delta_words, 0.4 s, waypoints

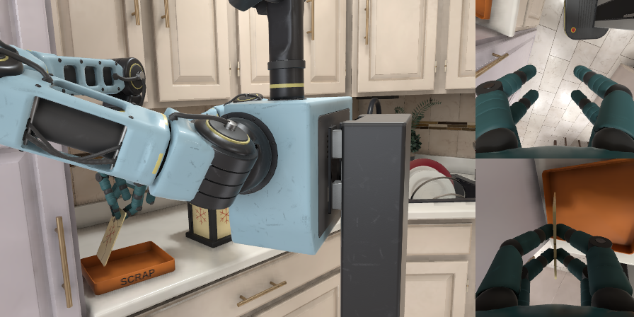R -336 312 991, -39 88 -26, 76 47 45, 0, tips 19 -6 130, 19 7 130, -19 7 130, -19 -6 130. L -207 184 684, 0 100 0, 87 0 -50, 44, tips 18 31 131, 19 -30 131, -19 -30 131, -19 31 131. Base. Camera 483, -1 17 99, 100 4 0

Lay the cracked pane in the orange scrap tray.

R left 13 down 8 near 4 ccw 3 tipleft 3t500520488i500468477m500465473r500531476 L right 0 open 1t500500500i500500500m500500500r500500500
